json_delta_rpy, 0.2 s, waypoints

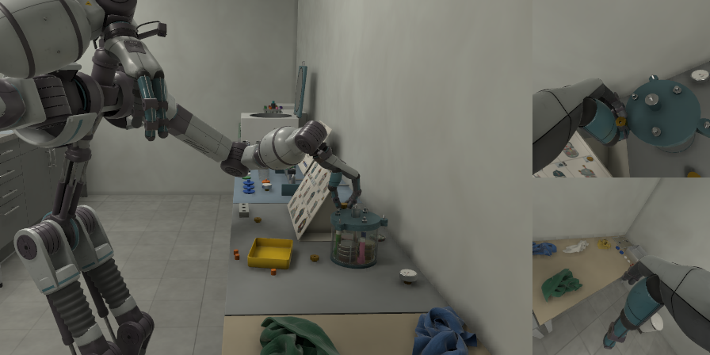R 460 -387 1298, -1 1 -100, 75 -66 -1, 119, tips 21 -14 152, 30 130 154, 6 130 155. L 751 325 967, 0 1 -100, -84 -54 0, 17, tips 23 -40 152, 34 -77 154, 9 -79 153. Base. Camera 953 -1176 1417, -29 93 -24, 95 30 1

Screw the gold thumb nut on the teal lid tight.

{"right": {"position": {"x": 0.2, "y": 0.3, "z": -0.1}, "rotation": {"roll": -0.1, "pitch": 0.0, "yaw": 0.0}, "thumb": {"thumb_x": -0.1, "thumb_y": 0.1, "thumb_z": 0.0}, "index": {"index_x": 0.0, "index_y": -0.1, "index_z": 0.0}, "middle": {"middle_x": -0.1, "middle_y": -0.1, "middle_z": 0.0}}, "left": {"position": {"x": -1.1, "y": 0.6, "z": 1.0}, "rotation": {"roll": -0.4, "pitch": -0.2, "yaw": -29.5}, "grip": 0.02, "thumb": {"thumb_x": 0.0, "thumb_y": -11.8, "thumb_z": -3.6}, "index": {"index_x": -0.8, "index_y": 4.5, "index_z": -1.4}, "middle": {"middle_x": 0.0, "middle_y": 4.9, "middle_z": -0.9}}, "base": {"forward": 0.1, "left": 0.0, "turn_left": 0.0}}
